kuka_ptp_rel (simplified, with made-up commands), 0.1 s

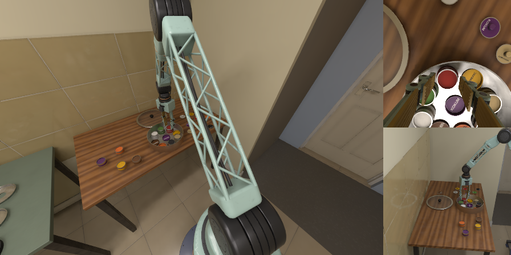R joints 15 48 96 0 36 56, 824 -216 71, 0 0 -100, -95 -32 0, 62. Torso joints 151. Base. Camera 46 157 769, 59 -47 -65, -62 -78 0

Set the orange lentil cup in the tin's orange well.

PTP_REL {A1 -0.96, A2 -0.94, A3 0.54, A4 0.08, A5 0.20, A6 0.90}
GRIP(80.5)
